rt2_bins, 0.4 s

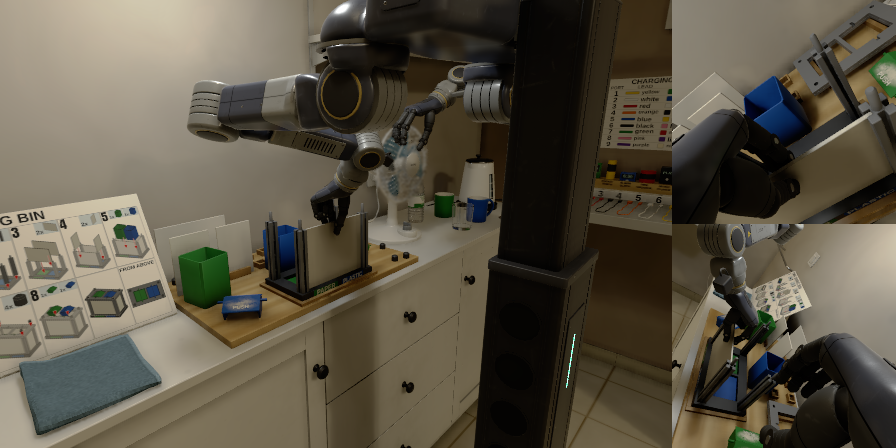R 340 -286 355, 10 29 -95, 30 90 31, 42, tips 15 18 124, 21 75 125, 4 75 125, -12 76 122, -28 78 110. L 361 -2 169, 5 -4 -100, -100 0 -5, 0, tips 15 -40 124, 23 -54 126, 8 -54 125, -10 -42 56, -21 -38 54. Base. Camera -317 658 449, 69 -67 -27, -70 -71 -2

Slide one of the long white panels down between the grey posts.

0 128 128 128 128 128 128 142 128 128 128 128 128 128 128 128 128 128 128 128 128 128 128 128 128 128 128 128 128 227 128 140 130 128 119 129 128 119 129 128 128 129 128 128 129 128 128 128
